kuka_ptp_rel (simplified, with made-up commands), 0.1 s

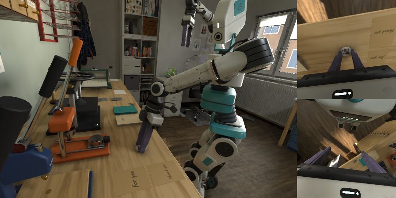R joints 160 4 -111 69 -21 106 -119, 305 1 1301, 0 0 -100, 0 100 0, 128. L joints 41 114 -67 113 -95 52 -127, 298 596 865, 18 19 -97, -71 71 0, 37. Torso joints 344. Camera 58 1050 1253, 41 -85 -32, -89 -45 6

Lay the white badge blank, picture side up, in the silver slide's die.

R: PTP_REL {A1 0.01, A2 0.03, A3 0.00, A4 0.05, A5 0.00, A6 -0.02, A7 0.00}
L: PTP_REL {A1 0.17, A2 0.17, A3 0.78, A4 -0.11, A5 0.63, A6 0.83, A7 -0.46}
L: GRIP(30.7)
